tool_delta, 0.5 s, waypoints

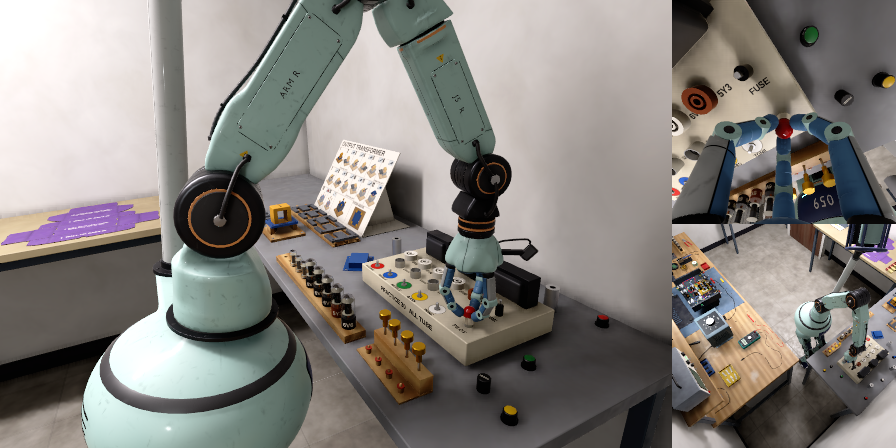R 225 404 640, 0 100 -1, -64 -1 -77, 17, tips 0 -16 146, 14 8 146, -15 8 147. Base. Camera 493, -2 33 94, 100 5 0

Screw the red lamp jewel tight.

R500500501500500372508t500496499i504502500m497502499 B500500500
